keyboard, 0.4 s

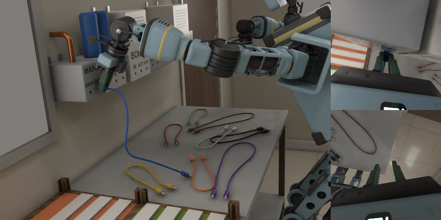R 387 383 2001, 0 100 -1, -5 1 100, 35. L -223 269 1253, -44 88 18, 39 0 92, 14. Base. Camera 613, -2 28 96, 100 7 0

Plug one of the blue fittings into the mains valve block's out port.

L> a2 z21
